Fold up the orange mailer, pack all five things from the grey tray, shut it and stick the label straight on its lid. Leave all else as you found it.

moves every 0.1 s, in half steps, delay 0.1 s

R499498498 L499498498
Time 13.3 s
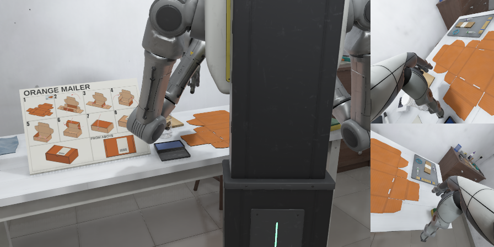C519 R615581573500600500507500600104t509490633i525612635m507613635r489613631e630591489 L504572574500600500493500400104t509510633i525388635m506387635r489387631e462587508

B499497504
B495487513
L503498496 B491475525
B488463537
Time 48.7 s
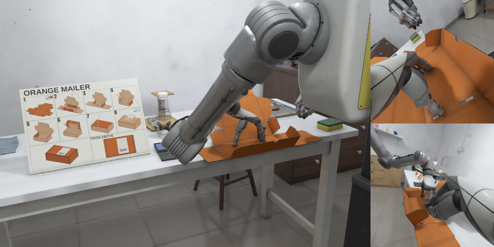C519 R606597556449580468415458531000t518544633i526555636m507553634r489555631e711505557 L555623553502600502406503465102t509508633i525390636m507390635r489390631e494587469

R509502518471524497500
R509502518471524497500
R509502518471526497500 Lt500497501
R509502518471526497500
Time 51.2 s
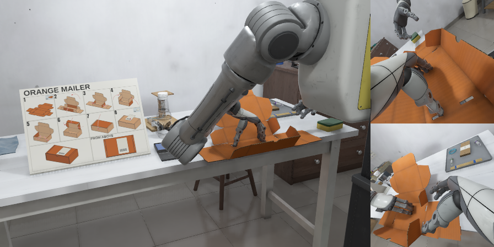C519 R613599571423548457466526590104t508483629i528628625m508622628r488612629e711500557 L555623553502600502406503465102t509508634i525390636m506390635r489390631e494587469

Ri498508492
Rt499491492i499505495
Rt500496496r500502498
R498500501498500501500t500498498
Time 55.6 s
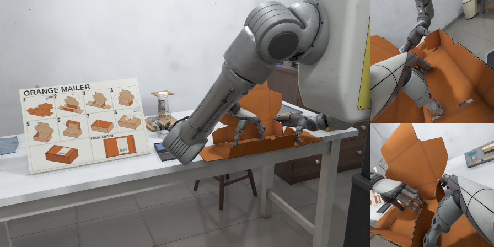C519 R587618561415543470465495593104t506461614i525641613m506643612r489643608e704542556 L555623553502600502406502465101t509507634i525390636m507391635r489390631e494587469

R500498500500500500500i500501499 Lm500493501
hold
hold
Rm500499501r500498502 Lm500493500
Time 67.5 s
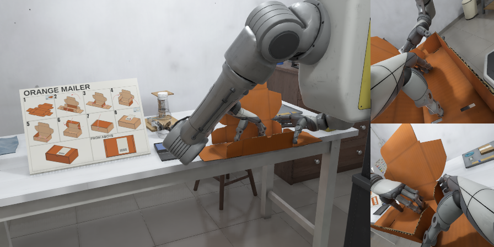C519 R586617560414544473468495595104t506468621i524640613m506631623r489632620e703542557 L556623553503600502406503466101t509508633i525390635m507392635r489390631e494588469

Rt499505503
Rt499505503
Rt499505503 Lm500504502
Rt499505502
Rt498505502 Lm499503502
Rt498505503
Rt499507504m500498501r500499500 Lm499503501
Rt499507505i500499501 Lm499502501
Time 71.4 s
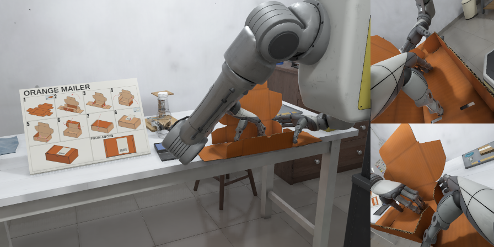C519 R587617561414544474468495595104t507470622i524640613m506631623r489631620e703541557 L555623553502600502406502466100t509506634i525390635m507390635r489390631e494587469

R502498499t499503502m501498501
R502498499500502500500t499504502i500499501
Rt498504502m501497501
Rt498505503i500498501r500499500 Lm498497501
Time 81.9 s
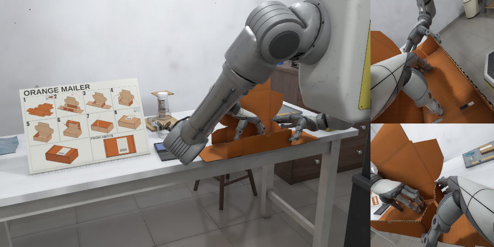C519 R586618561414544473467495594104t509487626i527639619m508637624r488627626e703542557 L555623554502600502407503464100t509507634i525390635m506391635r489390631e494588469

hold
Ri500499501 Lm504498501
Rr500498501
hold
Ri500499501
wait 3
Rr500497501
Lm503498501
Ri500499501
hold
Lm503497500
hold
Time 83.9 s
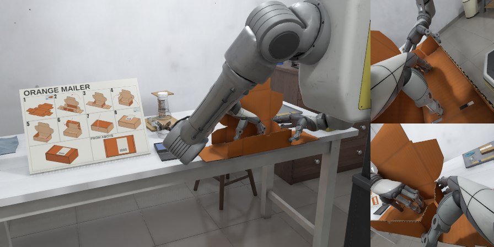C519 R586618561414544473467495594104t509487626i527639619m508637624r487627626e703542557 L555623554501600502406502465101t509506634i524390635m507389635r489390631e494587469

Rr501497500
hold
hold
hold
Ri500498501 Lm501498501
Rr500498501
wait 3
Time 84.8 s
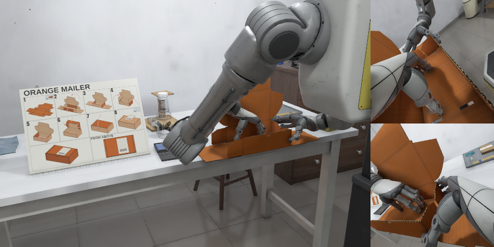C519 R586618561415544472467495594104t509487626i527639619m508637624r487627625e703542557 L555623554502600502406502465101t509507634i525390635m507390635r489390631e494587469

hold
R495498498500498500500
R497498495r501498502
R499500494501496502500r501497502 Lm501499501
R501500493
R499498494500496500500
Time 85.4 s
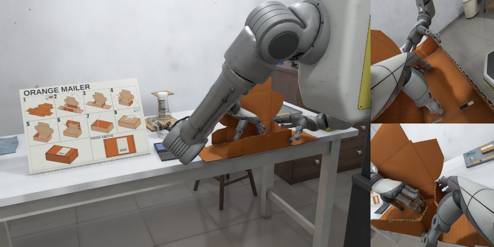C519 R587618560415544471466495594104t509488626i527639619m508637624r487628625e704542556 L555623554502600502406502465101t509506634i525390635m507390635r489390631e494587469

hold
R497500495
Ri501499502r501495502
hold
Rr502495502
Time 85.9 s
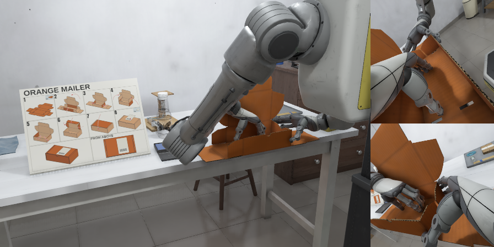C519 R587618560415544471465495594104t509488626i527640619m508637624r487628625e704542556 L555623554502600502406502465101t509506634i525390635m507390635r489390631e494587469

Ri501497502r502495502
Rr502494502
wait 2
R498498496t499498503i498482510m499489503r502489503
Rt498511508i498475512m499484504r502491503
R497500495t499530507i498470512m499483504r501495502
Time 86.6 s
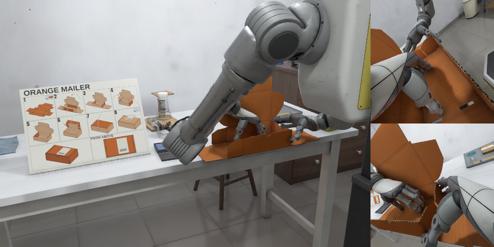C519 R587617561415544471466495594104t508484628i526633623m507630626r487622627e704541556 L555623553502600502406502465101t509507634i525390635m508390635r489390631e494587469

R496502493t501548504i499469511m499484504
Rt501548502 Lm499499501
R495502494t501547502i499472510
Rt501546502 Lm499499501
Rt501546502i499472510m499484504r501497501 Lm499499501
Rt501546502
Rt501546502 Lm499499501
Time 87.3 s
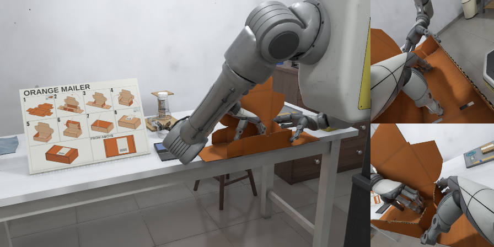C519 R587617561415544470465496594104t508486630i526631624m507630626r487623627e704541557 L555623553502600502406502466101t509507634i525390635m507390635r489390631e494587469

R496502496t501545502
R496504497497498499500t501544502i499473510m499483504r500497501
R496506502495498498500t501544502 L500512496
R496506502t501544502 L500486496m499499502
Rt501544502 L500460496
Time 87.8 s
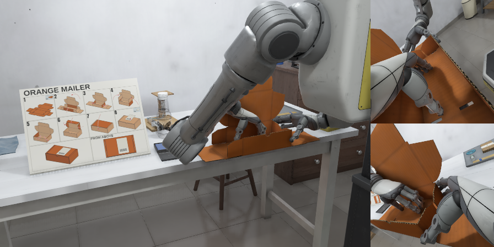C519 R587617561415543469465498594104t508486630i528631624m509630626r487621627e704541557 L555622553501600501406501466100t509505634i525390635m506389636r489390631e494587469

Rt501544502 L499460498t500501500m500501500
Rt501544502 Lt500503500
Rt502544501i496474509m497482504 Lt500503499m501501499
Rt502544501
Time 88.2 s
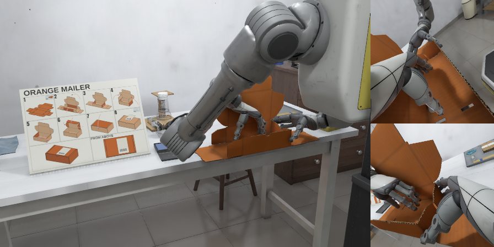C519 R587617561415544469464497593104t508486630i528631624m509630626r487621627e704540557 L555617553500600500406500465101t509507634i525390635m506390636r489390631e493586471

R500504496t502544502 Lt500501500i500501500r500502500
R504504487t502543502i497475509r501498501 L504500489t500498500i500504500m500503499r500505500
R506506477t502543501 L506498481499502498500i500504500m500504500r500505500
R507506479t502544501m497481504 L503496483489500496500i500504500m500505500r500505500
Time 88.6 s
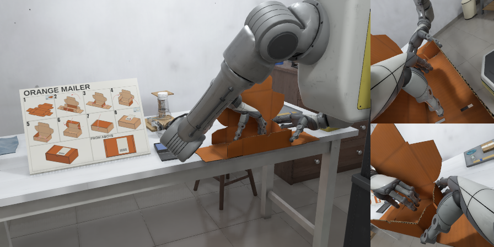C519 R588617560416544469464497593104t508487631i528632624m509630626r487621627e705541556 L556617551501600500406500466097t509507633i524394636m507393635r489394631e492586470

Rt502543501 L497494495479500493500i500504500m500505500r500505500
Rt503542501r500497501 L493494504472500489500i500504500m500505500r500505500
R500504496t503542502i496474510m496480505 L491494505471500488500t500498500i500504500m500505500r500505500
Rt503542502 L491494505472498489500t501495500i500504500m500505500r500505500
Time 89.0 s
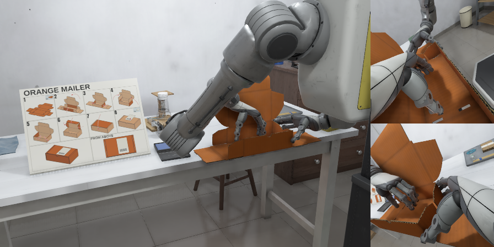C519 R588617559416544469464498593104t509487631i528632623m509631626r487622627e705541556 L555616550507598482406500466090t510505634i524399636m507399635r489400631e492583475

R500506496499500498500t503542502r501497501 L491494505472498489500i500504500m500505500r500505500
Rt503543501 L492496502t501497500i501503500m500505500r500505500
Rt503543501i497475509 L495496498t501496500i501504500m500505500r500505500
Rt503542502 L486484489510500502500t501496500m500505500r500505500
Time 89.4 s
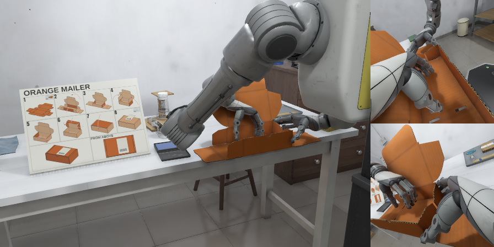C519 R588617559416544470465497594104t509487631i527632623m508631626r487621627e705540556 L554615550511595471406500465078t510499634i525404636m507406635r489407631e492581479

Rt503541502m497479505 L477468480521500507500t501496500i500504500m500505500r500505500
Rt503541502r501496501 L471462474527500509500t501496500i500504500m500505500r500505500
Rt503541502 L469462475529500508500t501496500i500504500m500505500r500505500e472502454
Rt503541502 L465466475529500503500t501495500i500504500m500505500r500505500e474502448
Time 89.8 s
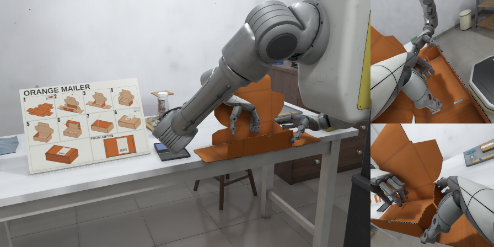C519 R588617559416544470465497594104t508487631i527632623m508631626r487621627e705540556 L548608547505599490406501465067t511494634i525409636m507412635r489413631e486581470

Rt503541502m496479505r501489503 L459470476526500498500t501495500i500504500m500505500r500505500e473500442
Rt504541502 L450480481522500491500t501495500i500505500m500505500r500505500
Rt504541502r501490503 L444490483518502482500t501495500i500505500m500505500r500505500
Rt504541502m496478505r501492503 L441496485514502479500t501495500i500505500m500505500r500505500
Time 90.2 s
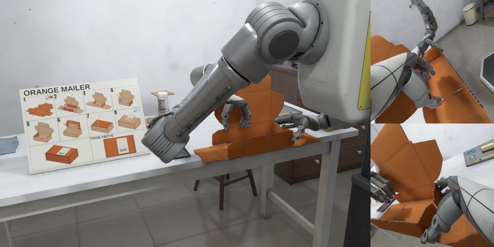C519 R588617559416544470465497594104t508487631i527632624m508630626r487620628e705540556 L540603543509599506407510466056t512488634i525414636m507418635r489419631e481581459

Rt504541502i496476509 L441498485513500478500t501495500i500505500m500505500r500505500
R502506495t504541502 L440498488512500476500t501495500i500506500m500505500r500505500
Rt504540502r501494502 L440500488514502475500t501495500i500506500m500505500r500505500
Rt504540502r501495502 L442516496516502474500t501495500i500506500m500505500r500505500
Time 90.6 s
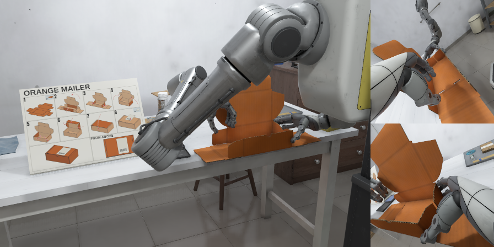C519 R588617559416544470465497594104t508487631i527632624m508630626r487620628e705540557 L528602541526595516410530468043t513482634i525421636m507424635r489425631e477580446

Rt504540502 L445532506514502475500t501495500i500506500m500505500r500505500
Rt504540502 L446538523512502476500t501496500i500506500m500505500r500505500
Rt504540502i497477509r501496501 L450536539512502480500t501496500i500506500m500505500r500505500
Rt504540502m496477505 L465530556507502487500t501496501i500506500m500505500r500505500
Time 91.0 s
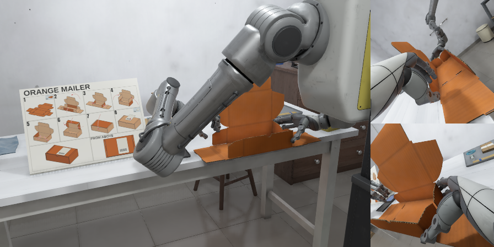C519 R588617559416545470465497594104t508487631i527632624m508630626r487620628e705540557 L515610546545585526418551475029t514476634i525430636m507432635r489433631e479583444

Rt504540502 L485524568504500494500t501496501i500506500m500505500r500505500
Rt504540502r501493502 L519526560t501495500i500506500m500505500r500505500
Rt505540502i496477509 L546530537501500502500t501493500i500507500m500505500r500505500
Rt505539502 L541520497506500504500t501493500i500507500m500505500r500505500
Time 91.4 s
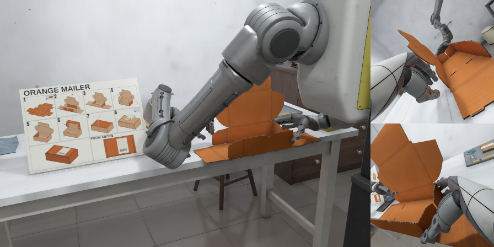C519 R588617559416545470465497593104t508487631i527632624m508630626r487620628e705540557 L518616558548583527420555476016t515470634i525437636m507438636r489439631e484585456

Rt505539502 L523508461513498507500t501494500i500507500m500505500r500505500
Rt505539502r501492502 L513506446521498510500t501494500i500506500m500506500r500504500
Rt505539502 L517506449530500510500t501494500
L527508455532502511500t501494500
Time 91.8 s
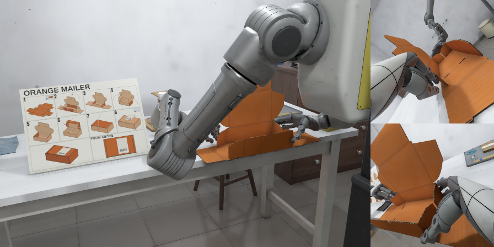C519 R588617559416544469464497593104t508487631i527632624m508630626r487619628e705540556 L521617551544582537417553482002t516463635i525444636m507444636r489444631e486588447

L537508459530500512500t501494500
L546508468524498512500t501494500i500498500
L557506476516498514500t501494498i499502499m500501499
Rt505539502i496478509m495476505r502491503 L563506486505494520500i499501499m500500499
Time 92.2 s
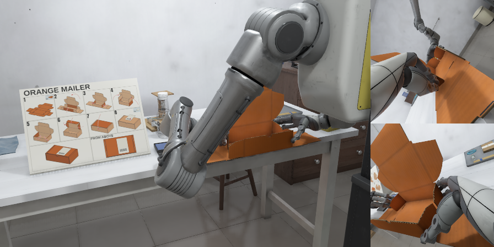C519 R588617559416544469464497593104t508487631i527632624m508630626r487619628e705540556 L530619543535576554412546492000t517458635i525447635m506447635r489445631e493594431

L566504493497488526500t500497499i500499500m500499500e537520484
L566504507494484528500t501494499i500499500
Rt505539502r502494502 L560502521492484529500t501493498m500498501
R500506496 L544500538493486526500t501494498
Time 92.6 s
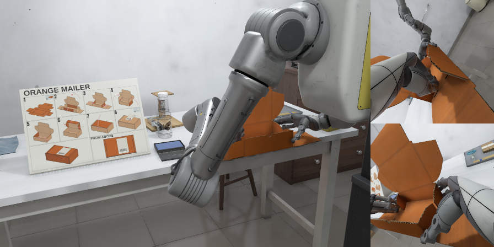C519 R588617559416544469464497593104t508487631i527632624m508630626r487619628e705540556 L541620544517582554406531483000t517458635i524448635m506446635r489446631e499597429

L530498546493488521500t501496498i501499500
L515498530t501495498
hold
L499500498500498500500
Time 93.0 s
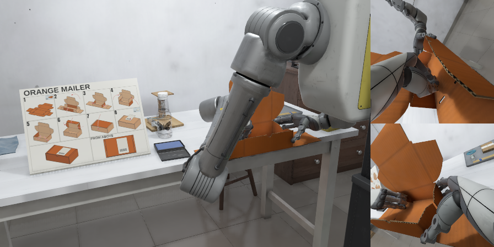C519 R588617559416544469464497593104t508487631i527632624m508630626r487619628e705540556 L546621551503586552405518476000t517458634i525448635m506446635r489446631e506600438

hold
Rt505538502i497479508m496475505
Rt505538502 Lt501496499
Rt505538502 Li500498500
Rt505538502i496479508 L496494496502502499500i500498500
Rt505538502 L480472474505508488500i500498500
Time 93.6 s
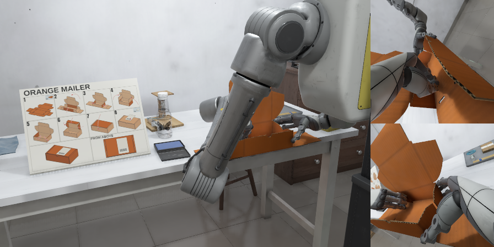C519 R588617559416545470465497593104t508487631i527632624m508630626r487619628e705540556 L546621551503586552405518475000t517458635i525448635m506446635r489445631e505600438

Rt505538502 L462448452508514476500e445472454
Rt505538502i496480508 L447438453509518469500i501498500e434464457
Rt505538502 L444440465506518468500t501496498i501498500
Rt505538502 L461454466491512473500i501498500
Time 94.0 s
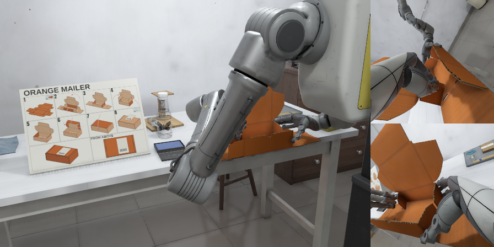C519 R588617559416545470464497593104t508487631i527632624m508630626r487619628e705540556 L538610543522580555407535486000t517458635i525448635m506446635r489445631e493593429

Rt505538502 L481470458474504480500
Rt504538502 L493482454466502481500
Rt504538502 L495484451464502482500
Rt504538502 L496488448464502482500
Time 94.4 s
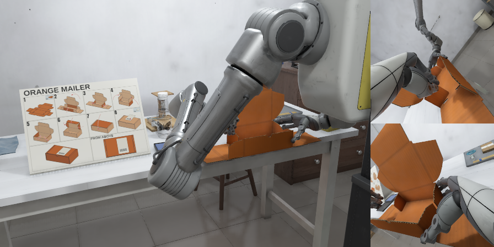C519 R588617559416545469464497593104t508487631i527632624m508630626r487619628e705540556 L535604533537584539413546481000t517458634i525448635m506446635r489445631e486588427

Rt504538502 L498492443466502481500
Rt504538502r502493502 L506508432469502482500
Rt504538502 L515528423473500482500i500497500
Rt504538502 L516556438481500485500i500497500
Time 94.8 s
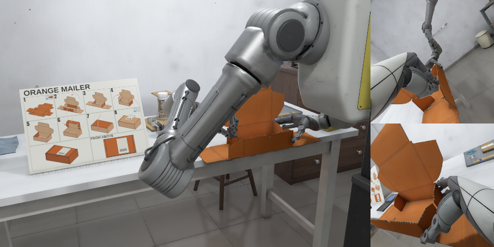C519 R588617559416545470464497593104t508487631i527632624m508630626r487619628e705540556 L536605519548586519419551470000t517458634i525448635m506446635r489445631e485586418

Rt504538502i496481508 L507574465488500490500i501497500
Rt504538502 L492554506491502496500i501497500
Rt504538502 L480520541491502500500i501497500
Rt504538502 L481504559488500504500i501497500e488504573
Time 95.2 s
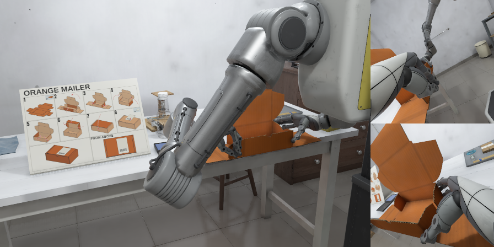C519 R588617559416545470465497593104t508487631i526632624m508630626r487619628e705540556 L536616515553584511423554466000t517458634i525448635m506446635r489445631e486587419

Rt504538502 L489502564487500505500t501497499i501497500
Rt504538502r502492502 L503502563486502507500i501497500
Rt504538502 L515502562485502510500i500497500
Rt504538502 L525500559485502514500i500497500
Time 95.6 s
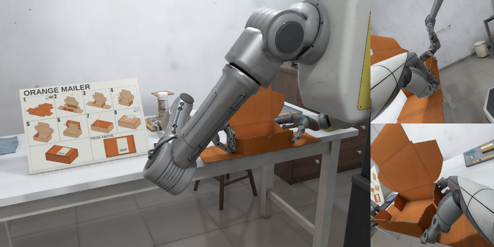C519 R588617559416545470465497594104t508487631i526632624m508630626r487619628e705540556 L534617526551586503421548462000t517458634i525448635m506446635r489445631e485588432

Rt504538502r502491503 L536500554484504517500i501497500
Rt504538502r502490503 L550502542485506523500i501498500
Rt504538502r502491503 L560502526488506526500t501496499
Rt504538502r502492503 L563500500491504522500
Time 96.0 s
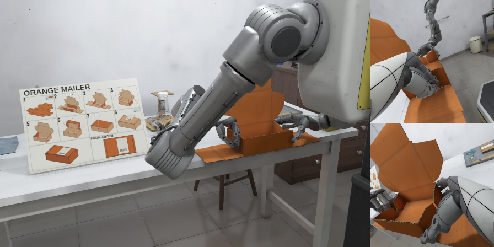C519 R588617559416545470465497594104t508487631i526632624m508630626r487619628e705540556 L542618538538592489414531460000t517459634i525448635m506448634r489445631e485586452

Rt504538502 L556500483496504518500
Rt504538502i497480508r502494502 L535500485498502510500i501496500
Rt504538502r502495501 L512498494i501496500
Rt504538502 Li501496500
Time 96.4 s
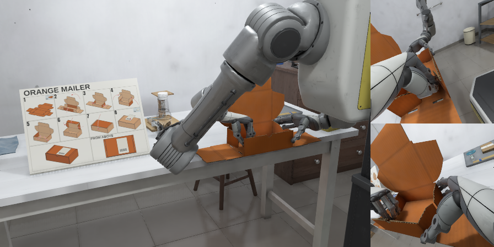C519 R588617559416545470465497593104t508487631i527632624m508630626r487619629e705540556 L551619536527595485410520461000t517459634i525448635m506447635r489445631e487587454

Rt504538502 Li501497500
Rt504538502r502492502 Li501497500
Rt504538502 Li501497500
Rt503538502r502491503
Rt503538502
Rt503538502r502492503
Rt503538502r502494502 L500498496
Rt503538502r502495501
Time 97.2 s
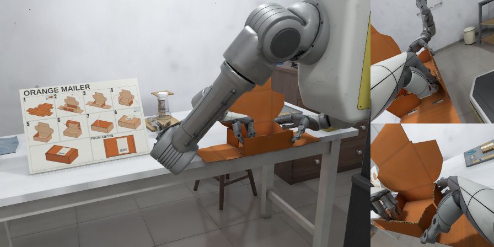C519 R588617559416545470465497593104t508487631i527632624m508630626r487619629e705540556 L551619536528595485410520461000t517459634i525448635m506447635r489445631e487587454

Rt503538502
Rt503538502
Rt503538502r502492503
Rt503538502r502491503 L483486502502500495500t500500499i502493502m500496501r500497501
Rt503538502r502492502 L453464508506498486500t498513501i503480503m501483502r500489501
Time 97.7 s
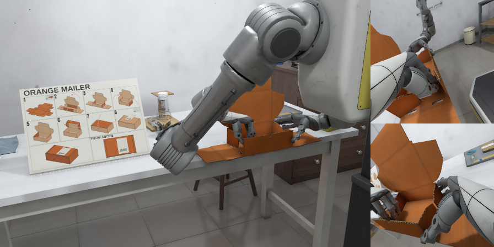C519 R588617559416544469464497593104t508487631i527632624m508630626r487619628e705540556 L551619536528595485410520461000t517459634i525448635m506447635r489445631e487587454

Rt503538502r502495501 L432446503512494478500t495528500i502466502m500475501r500470501e476486470
Rt503538502 L432440481516492474500t495530500i500467499m500474500r500468499
Rt503538502r502492503 L444446456520490478500t497519499i500477497m500483499
Rt503538502r502491503 L457460441527488486500i498489497m500488499
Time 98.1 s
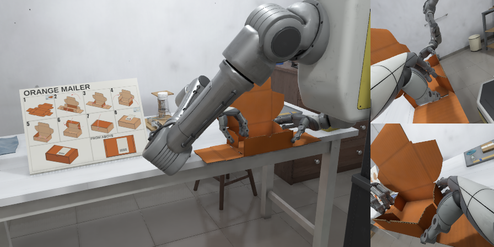C519 R588617559416545469464497593104t508487631i527632624m508630626r487619628e705540556 L540609536541591494416535460047t513483634i527417637m506422636r489417633e482585447

Rt503538502r502492503 L468474431531486491500i498498499
Rt503538502r502495502 L473482429533486495500
Rt503538502 L482488442525488496500t500499500i500502501
Rt503538502 L492496471
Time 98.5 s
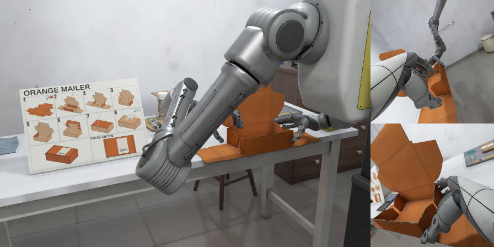C519 R588617559416545470464497593104t508487631i527632624m508630626r487619629e705540556 L532601522547586521423551462066t512491634i525408635m507410635r489409631e484585417

Rt503540502 Li500501500
Rt503540502 Lt500499500
Rt503538502
Rt503538502
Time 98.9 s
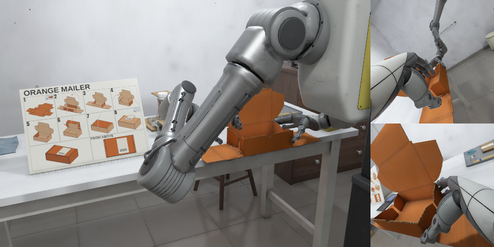C519 R588617559416545470465497593104t508487631i527632624m508630626r487619629e705540556 L531601520547585524424553462064t512489634i525409635m507410635r489409631e484585416

Rt503538502 L496500496502500499500
Rt503538502 L464510478504492494500
Rt503538502r501495501 L432524458507484487500
Rt503538502 L418540449512482483500e536504430
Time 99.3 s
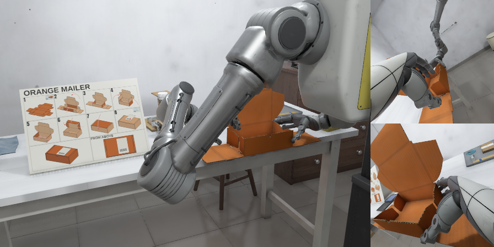C519 R588617559416545470464497593104t508487631i527632624m508630626r487619629e705540557 L526603517549583527427556460064t512489634i525409635m507410635r489409631e486584408

Rt503538502 L420554453511484481500e544514449
Rt503538502r502493502 L431568461511488481500
Rt503538502r502492503 L439578468512490483500
Rt503538502 L443586471512490483500
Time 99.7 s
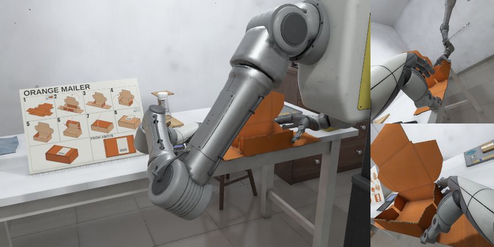C519 R588617559416545469464497593104t508487631i527632624m508630626r487619628e705540556 L510614508556573540441569458064t512489634i525409635m506410635r489409631e495588400

Rt503538502r502493502 L449588474512492483500
Rt503538502r502495501 L470594488510494488500
Rt503538502 L497594504505496493500
Rt503538502r502493502 L532578524
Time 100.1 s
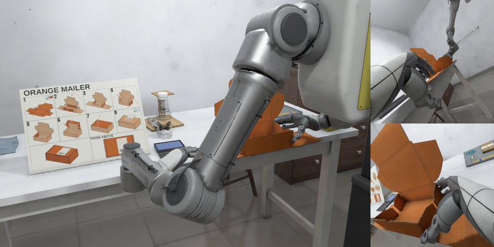C519 R588617559416545470465497593104t508487631i527632624m508630626r487619628e705540556 L501633505561562549451578462064t512489634i525409635m506410635r489409631e501594408

Rt503538502r502492503 L554550536
Rt503538502 L538498526
Rt503538502r502493502 L509450504e493490477
Rt503538502r501495501 L498426496e482480464
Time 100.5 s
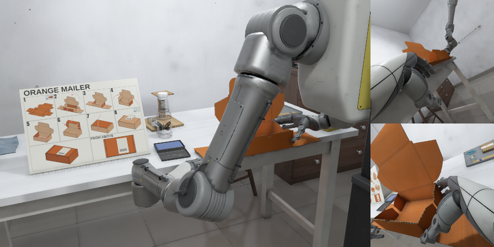C519 R588617559416545470465497593104t508487631i527632624m508630627r487619629e705540556 L509641511562561549452579462063t512489634i525409635m506410635r489409631e505597411

Rt503538502 L502422499499500503500
Rt503538502 L510424506496502506500m500499500
Rt503538502r502492502 L516426514493504508500
Rt503538502 L516432528493510508500
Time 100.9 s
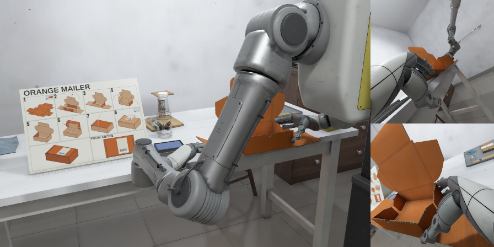C519 R588617559416544470465497593104t508487631i526632623m508630626r487619628e705540556 L510623511559565547448576460063t512489634i525409635m506410635r489409631e499592404

Rt503538502 L516438541495518507500m500498501
Rt503538502 L519442551496522506500
Rt503538502 L524446553496522506500
Rt503538502 L530452554496520506500
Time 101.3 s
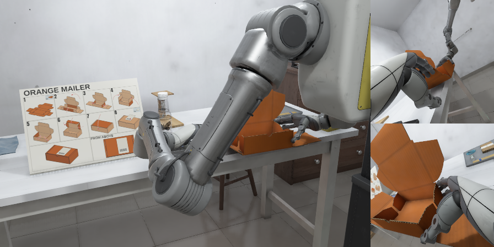C519 R588617559416544470465497594104t508487631i526632623m508630627r487619628e705540556 L514610520561571536439571464064t512489634i525409635m507409636r489409631e489589415

Rt503538502 L536458554498520505500
Rt503538502 L542462553498518505500
Rt503538502 L542468548498516505500
Rt503538502 L529480530
